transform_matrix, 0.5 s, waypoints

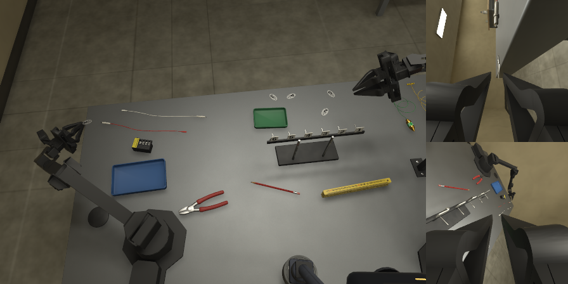R 483 -128 311, -23 89 -40, 36 46 81, 12. L 488 871 4, 90 -42 -6, -5 5 -100, 17. Camera -143 178 1094, 47 11 -87, 11 -99 -7
right matrix: -0.903 0.360 -0.235 0.483 -0.046 0.462 0.886 -0.128 0.428 0.810 -0.401 0.311; gripper: 0.012
left matrix: -0.425 -0.047 0.904 0.488 -0.905 0.048 -0.423 0.871 -0.023 -0.998 -0.063 0.004; gripper: 0.017

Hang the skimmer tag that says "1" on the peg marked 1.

right matrix: -0.903 0.360 -0.236 0.483 -0.046 0.463 0.885 -0.128 0.428 0.810 -0.402 0.311; gripper: 0.013
left matrix: -0.422 -0.045 0.905 0.493 -0.906 0.049 -0.420 0.869 -0.026 -0.998 -0.061 0.004; gripper: 0.012
